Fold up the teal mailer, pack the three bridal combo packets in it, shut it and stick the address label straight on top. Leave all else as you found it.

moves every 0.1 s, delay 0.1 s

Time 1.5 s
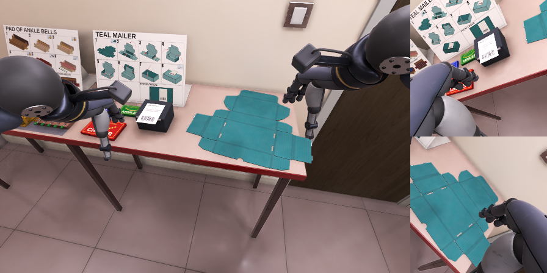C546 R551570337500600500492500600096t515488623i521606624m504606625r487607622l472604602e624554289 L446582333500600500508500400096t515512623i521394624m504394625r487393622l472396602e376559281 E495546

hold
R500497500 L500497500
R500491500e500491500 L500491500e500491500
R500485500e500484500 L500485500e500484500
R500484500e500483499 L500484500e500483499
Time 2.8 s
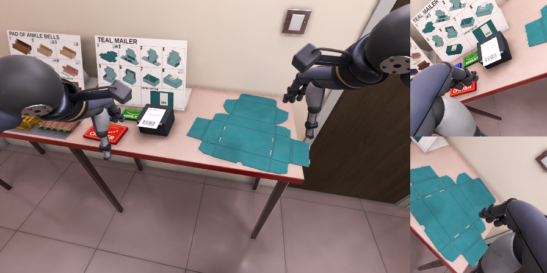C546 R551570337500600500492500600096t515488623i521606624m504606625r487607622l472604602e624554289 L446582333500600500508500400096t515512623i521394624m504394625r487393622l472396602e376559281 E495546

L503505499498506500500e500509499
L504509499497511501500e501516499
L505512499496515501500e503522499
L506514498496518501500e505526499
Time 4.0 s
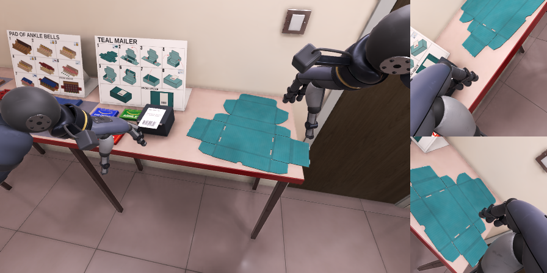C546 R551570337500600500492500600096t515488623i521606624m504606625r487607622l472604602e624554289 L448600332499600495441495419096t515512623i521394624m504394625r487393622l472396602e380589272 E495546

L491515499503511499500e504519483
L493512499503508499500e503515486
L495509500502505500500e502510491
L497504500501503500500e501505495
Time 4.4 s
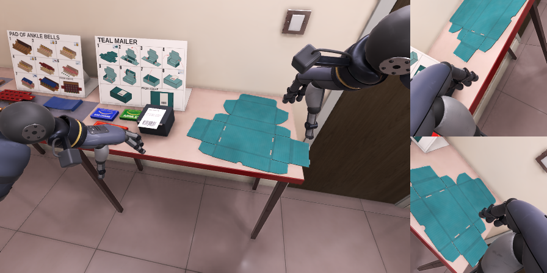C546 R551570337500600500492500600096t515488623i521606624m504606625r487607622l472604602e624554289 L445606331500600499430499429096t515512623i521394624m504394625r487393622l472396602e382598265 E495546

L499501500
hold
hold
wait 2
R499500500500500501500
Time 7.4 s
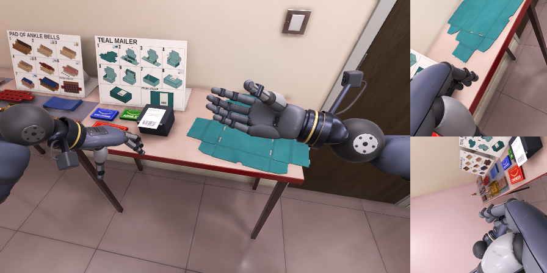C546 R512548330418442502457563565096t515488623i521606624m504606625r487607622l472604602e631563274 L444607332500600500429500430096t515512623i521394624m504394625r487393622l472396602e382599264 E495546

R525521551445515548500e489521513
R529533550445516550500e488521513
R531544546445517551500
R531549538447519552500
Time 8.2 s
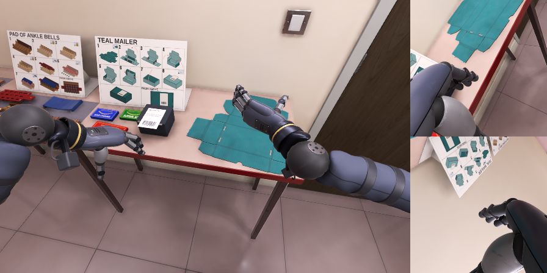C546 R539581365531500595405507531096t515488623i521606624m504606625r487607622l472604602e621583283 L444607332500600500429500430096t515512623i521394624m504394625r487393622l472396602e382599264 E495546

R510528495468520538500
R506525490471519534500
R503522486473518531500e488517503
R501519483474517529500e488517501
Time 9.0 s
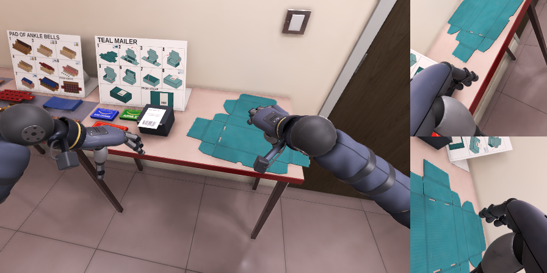C546 R542603352523590536446481582096t515488623i521606624m504606625r487607622l472604602e611596285 L444607332500600500429500430096t515512623i521394624m504394625r487393622l472396602e382599264 E495546

R497506482483510514500e492510500
R497504483485508511500e491510500
R497503485487506509500
R497502488490505507500
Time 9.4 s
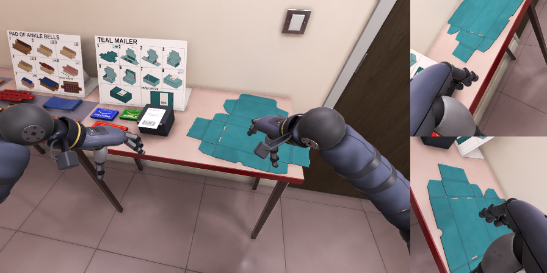C546 R540606343507599511461493592096t515488623i521606624m504606625r487607622l472604602e608600284 L444607332500600500429500430096t515512623i521394624m504394625r487393622l472396602e382599264 E495546

R498501491492504505500
R499500494495503504500
R499500497497502502500
hold
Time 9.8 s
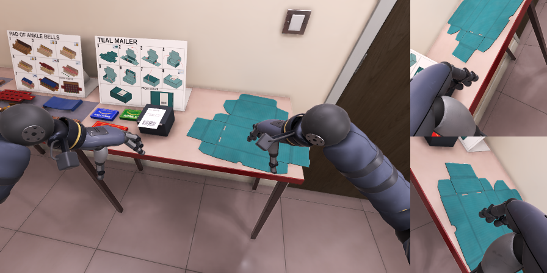C546 R539606339500600501466499594096t515488623i521606624m504606625r487607622l472604602e607601284 L444607332500600500429500430096t515512623i521394624m504394625r487393622l472396602e382599264 E495546

hold
R500500500
B500500496
B500500489
B500500485
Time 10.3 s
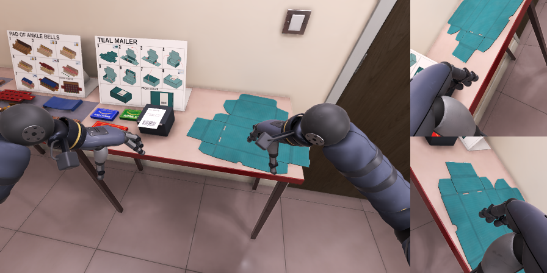C546 R539607339500600500467500594096t515488623i521606624m504606625r487607622l472604602e607601285 L444607332500600500429500430096t515512623i521394624m504394625r487393622l472396602e382599264 E495546

B500500489
B506500497
B517500500
B531500500
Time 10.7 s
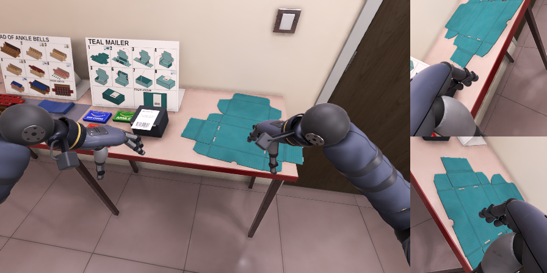C546 R539606339500600500467500594096t515488623i521606624m504606625r487607622l472604602e606602285 L444607332500600500429500430096t515512623i521394624m504394625r487393622l472396602e382599264 E495546

B542500500
B552500500
B559500499
R500500500 B564500499
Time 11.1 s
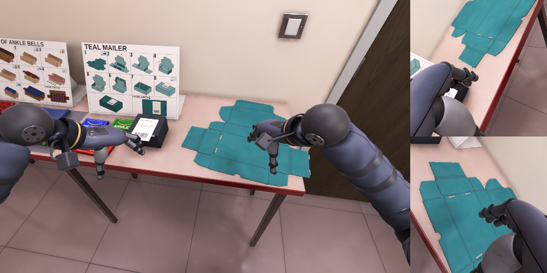C546 R539607339500600500467500594096t515488623i521606624m504606625r487607622l472604602e607601285 L444607332500600500429500430096t515512623i521394624m504394625r487393622l472396602e382599264 E495546

B565500499
B563500499
B558500499
B550500499
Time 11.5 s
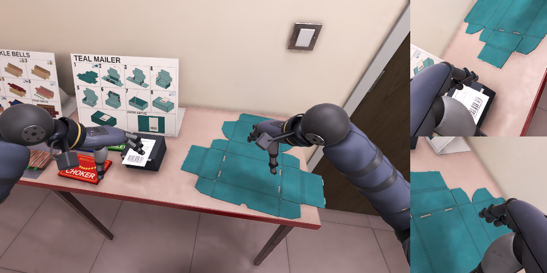C546 R539607339500600500467500594096t515488623i521606624m504606625r487607622l472604602e607601284 L444607331500600500429500430096t515512623i521394624m504394625r487393622l472396602e382599263 E495546

B540500499
B529500499
B516500500
B505500497
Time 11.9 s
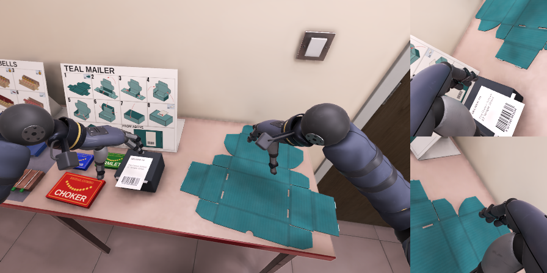C546 R539607339500600500467501594096t515488623i521606624m504606625r487607622l472604602e607601284 L444607331500600499429500430096t515512623i521394624m504394625r487393622l472396602e382599263 E495546

B499500487
B499500472
R502500499 B500500458
L502501503 B500500446
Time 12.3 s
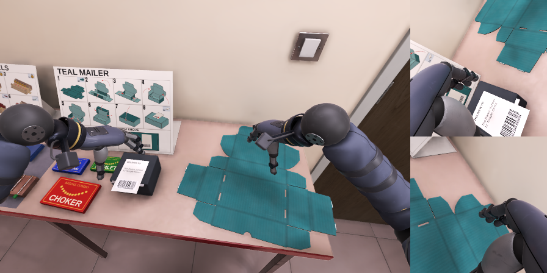C546 R539606339500600500467500594096t515488623i521606624m504606625r487607622l472604602e607602285 L444607332500600500429500430096t515512623i521394624m504394625r487393622l472396602e382599265 E495546

B500500436
B500500429
R501499498 L501498498 B500500425
L501499499 B500500425
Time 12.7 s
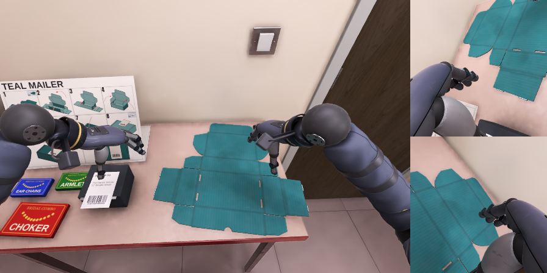C546 R539607339500600500467500594096t515488623i521606624m504606625r487607622l472604602e607601284 L444607332500600500429500430096t515512623i521394624m504394625r487393622l472396602e382599264 E495546

B500500427
B500500431
B500500439
B500500449
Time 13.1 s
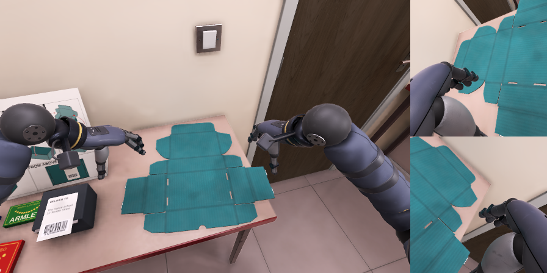C546 R539607339500600500467500594096t515488623i521606624m504606625r487607622l472604602e607601284 L444607332500600500429500430096t515512623i521394624m504394625r487393622l472396602e382599264 E495546

B500500462
L498500500 B500500475
R498500501
L498500499
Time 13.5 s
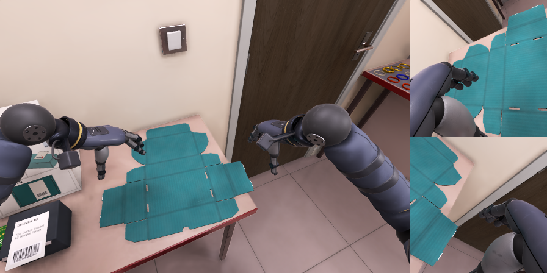C546 R539607339500600500467500594096t515488623i521606624m504606625r487607622l472604602e607601284 L444607332500600500429500430096t515512623i521394624m504394625r487393622l472396602e382599264 E495546

hold
hold
hold
hold
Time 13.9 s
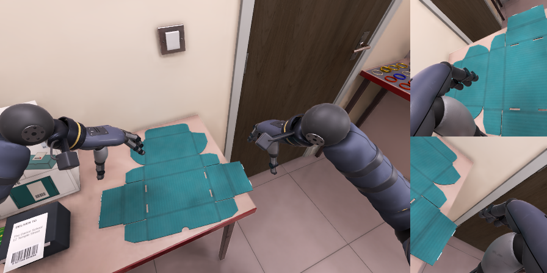C546 R539607339500600500467500594096t515488623i521606624m504606625r487607622l472604602e607601284 L444607332500600500429500430096t515512623i521394624m504394625r487393622l472396602e382599264 E495546

E508505
E527516
E548529
E555533
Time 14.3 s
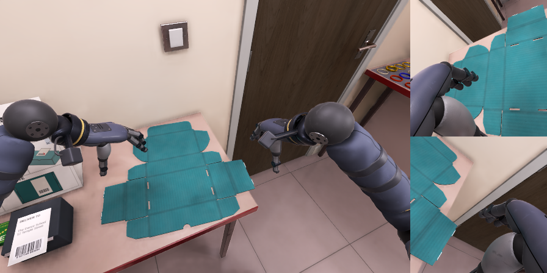C547 R542606338500600500470500595096t515488623i521606624m504606625r487607622l472604602e609601281 L447607334500600500426500432096t515512623i521394624m504394625r487393622l472396602e383599268 E497548

E541525
hold
hold
hold
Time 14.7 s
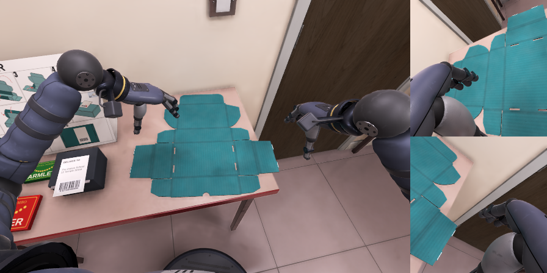C554 R561604330500600500488500599096t515488623i521606624m504606625r487607622l472604602e616599262 L467605343500600500415500447096t515512623i521394624m504394625r487393622l472396602e392597291 E508554

hold
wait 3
Li499500500m500507500r500502500
Li497500500m500533494r500520501l501508504
Li495500500m501555473r501552487l503537506
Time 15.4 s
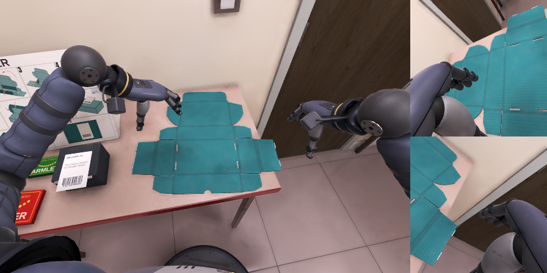C554 R562604329500600500489500599096t515488623i521606624m504606625r487607622l472604602e616599261 L468605344500600500415500448096t515512623i520394624m504399625r488395622l472396602e392597292 E509554

Lm502550457r502562457l507561486
Li497500500m502527461r502540448l506552460
Lr502513462l504525456
Lm500502493r501501488l500503475
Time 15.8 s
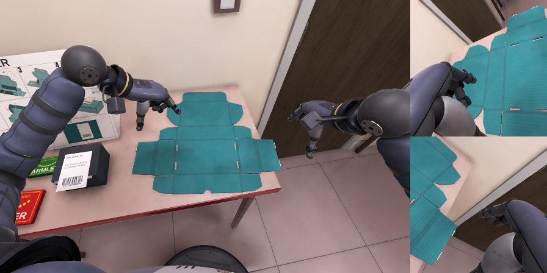C554 R562604329500600500489500599096t515488623i521606624m504606625r487607622l472604602e616599261 L468605344500600500415500448071t515512623i516395624m506456581r490460575l479461578e392597292 E509554

Lm500500495r500500498l501500492
R500501501t500504501i500496501m500496500r500496500l500497502 L500501499t500496501i500508501r500500497l500500495
R497505507501499500500t500512501i500488501m500488500r500488500l500491505 L499505495501500499500t500488501i500509501l500500496
R493510514502498500500i500487501m500488500r500488500 L498509491501501498500t500492501i500508501
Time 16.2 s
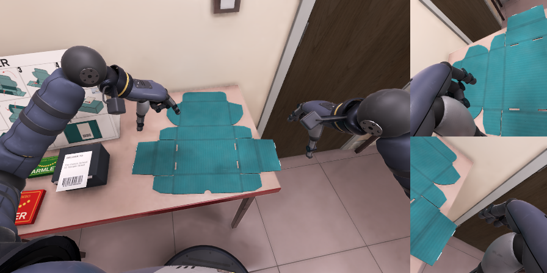C554 R562605330500600500489500599096t515490624i521603625m504604625r488604622l472603603e616599261 L468605343500600500415500448066t515510624i515400625m506456575r490460568l479461561e392597292 E509554

R489515520504497501500t500512500i500489500m500488500r500488500l501491504 L497514486502502497500t500494500i500506500
R488518525505496501500t500512500i500489500m500488500r500488500l501490503 L497518483502502496500t500499500i500503500
R487521527505496501500t500513500i500489500m500488500r500488500l500490502 L496520482502502496500t500489501i500512501m500500498r500499498l500500499
R487521527505496501500t500513500i500489500m500488500r500488500l500488501 L496519482502502496500t500497500i500501500m500500499r500499500
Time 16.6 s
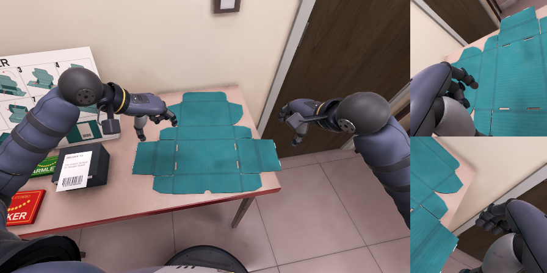C554 R558610338499600504485496599069t515505624i521588626m504589625r488589622l473591608e612602262 L467611338504600502414505450055t515502624i515407625m506456575r490460566l478461560e388599283 E509554

R487521527505496501500t500504500i500499500m500499500r500495500l500495500 L497519482502502496500i500498500m500500501
R487520528505496501500t501515498i500493499m500496499r500495500l500495500 L497520482502502496500m500500501r500500501l501500500
R488520528505497501500t500503500i500496500m500495500r500497500l500497500 L496520482503502496500
R487520527505497501500m500495500 L496520482503501496500
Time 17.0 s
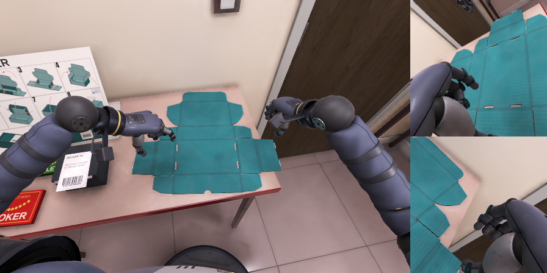C554 R552620351497599511478488597043t516521624i521577625m504580625r488578622l472580609e606606265 L466620330511599506413512453051t515498624i515408625m506456574r490459566l479461559e382599270 E509554

R487520527505496501500t500505500i500496500m500499500 L497519481502502496500
R488519526505496501500t500498500i500499500m500499500 L497519482502502496500
R490516522505497501500t500498500 L497516485501501497500e496499475
R492512516503498501500i500502500 L498511490501501498500
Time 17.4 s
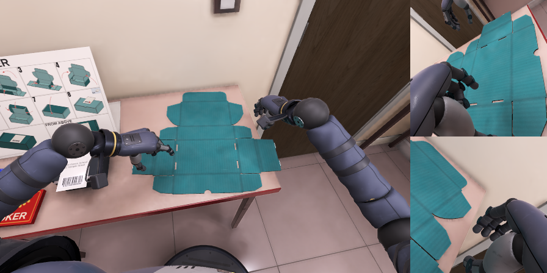C554 R546629363495598518473482595039t515521624i521574625m504576625r488576622l472578609e600609268 L464628322517598509412519456052t515499624i515408625m506456574r490459566l479461559e378598257 E509554

R496506508 L499505495
R500501503501500500500 L500502498
R501500500
hold
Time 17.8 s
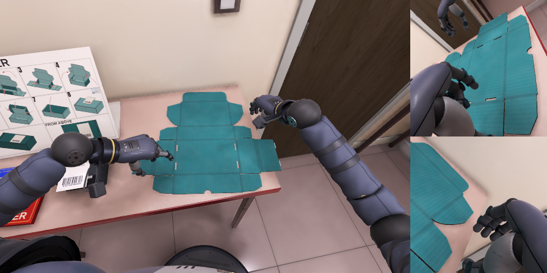C554 R545631366494598520472479594042t515519624i521575625m504575625r488576622l472578609e598610270 L464630320518598509412520456052t515499624i515408625m506456574r490459566l479461559e378598252 E509554

hold
hold
R500509499 L500509499
R500518498 L500519498
R499524498 L500524497
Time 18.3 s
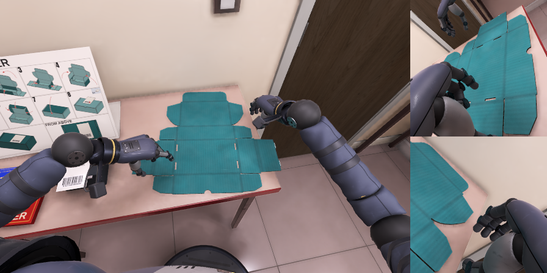C554 R545632366494598520472479594042t515519624i521576625m504575625r488576622l472578609e598611269 L464631320518598509412520456052t515499624i515408625m506456574r490459566l479461559e378598252 E509554

R499522498 L501523500
R495516494 L505515506
R493507490 L509506511
R500501488 L511501509
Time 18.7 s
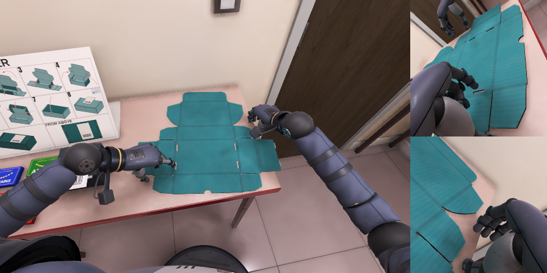C554 R544641365494598520472479594042t515519624i521576625m504575625r488576622l472578609e596614266 L465640320518598509412520456052t515499624i515408625m506456574r490459566l479461559e380602250 E509554

R511500489 L512500504
R519500488 L515500501
R523500487 L517500501500500499500t500499500
R523500486 L517500502
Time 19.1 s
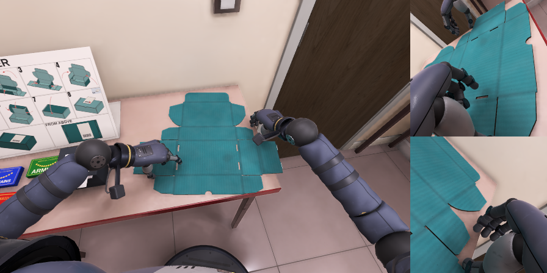C554 R547641360494598520473479594041t515519624i521576625m504575625r488576622l472578609e600614261 L470641323518598509412520456053t515500624i515408625m506456574r490459566l479461559e385606254 E509554

R521500487 L515500503
R517501488 L512500504t500498501
R515501488t499498500 L510500505
R511500489 L506500506t500497501
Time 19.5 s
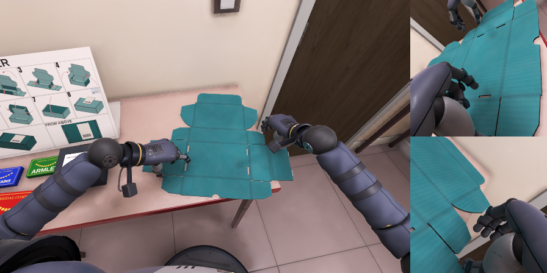C554 R556641354494598520472479594041t515519624i521576625m504575625r488576622l472578609e607611254 L476640324518598509412521457053t515500624i515408625m506456574r490459566l479461559e389611257 E509554

R507500491 L503500507
R504500495 L501500505
R502498499 L500499502t500498500
R503489502t501499501 L497490497
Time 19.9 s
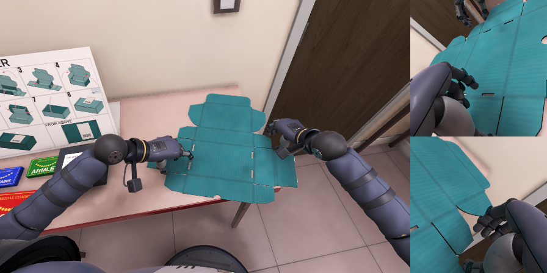C554 R559641351494598520472479594042t514518624i521576625m504575625r488576622l472578609e610610250 L478640327518598509412521456051t515499625i515408625m506456574r490459566l479461559e391612260 E509554

R504482504t501500500 L495482495t500499499e494495499
R503485503 L496486496t500501499e496497499
Rt500501500 Lt500502500
hold
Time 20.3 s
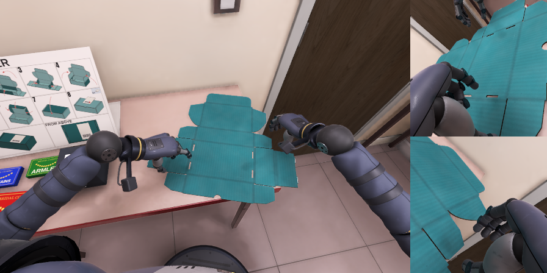C554 R561636352494598520472479594043t515518624i521576625m504575625r488576622l472578609e612608252 L477635325519598509412521456050t515497624i515408625m506456574r490459566l479461559e390611259 E509554

R500500501 Lt500501500
hold
R500500500
R500499508500501503500 L503499499503502502500
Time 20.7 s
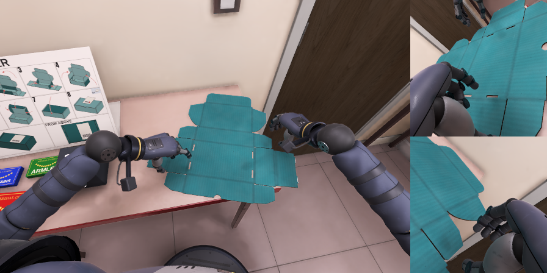C554 R561636352494598520472479594042t515518625i521576625m504575625r488576622l472578609e612608252 L477635325519598509412521456052t515499624i515408625m506456574r490459566l479461559e390611259 E509554

R500497522498503509500 L508499498507506504500
R499494538497505515500 L514499497512511506500
R499493551496506520500 L519500496516515509500
R499492557496507522500 L521500495519516510500
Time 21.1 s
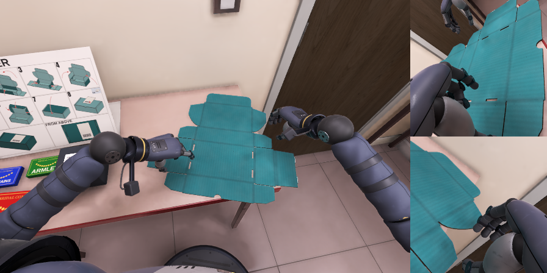C554 R560635358487597518477479595042t515518625i521576625m504575625r488576622l472578609e609608258 L479635325515598515409520463052t515499624i515408625m506456574r490459566l479461559e391611262 E509554

R499491559496508523500 L522500495519517510500
R498492558496508524500 L521501494519517511500
R497492559496508524500 L521502494519517511500
R495503553497507520500 L517507495516514509500
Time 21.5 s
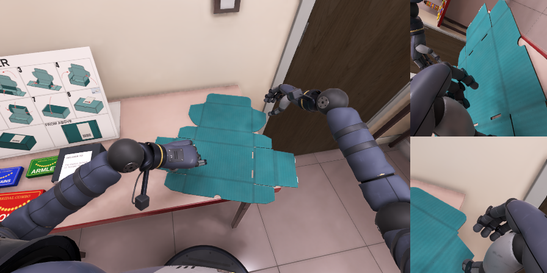C554 R558631385453587515496481598042t515518625i521576625m504575625r488576622l472578609e598606276 L489635324507591541401510494052t515499624i515408625m506456574r490459566l479461559e396614267 E509554

R490519543498506516500 L511513497511510505500
R486532528498505510500 L506517498506505503500
R486532513499503504500 L502516498502502501500
R491525503 L500515499
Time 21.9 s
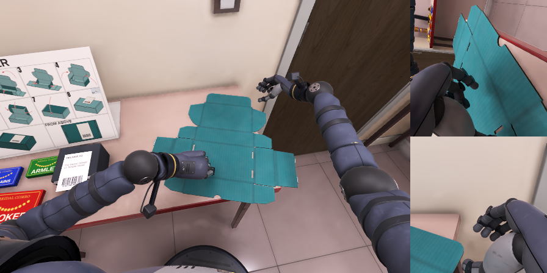C554 R554636403435574515508486599042t515518625i521576625m504575625r488576622l472578609e582599292 L494639323506583556401500510052t515499624i515408625m506456574r490459566l479461559e398616267 E509554

R497513500 L500514499
L500512499
R500501501500500500500 L499512501
L499511502t504498501
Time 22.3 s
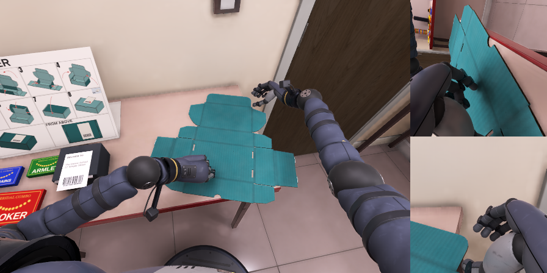C554 R551643404434574516509486599042t515518625i521576625m504575625r488576622l472578609e578599295 L494643323507582557401501511053t512500624i513409625m506456574r490459566l479461559e398616266 E509554

Lt505498501i504498500
Lt507497501i505498500
Lt508496501
Lt509496501i506498501
R502502503 Lt509496501
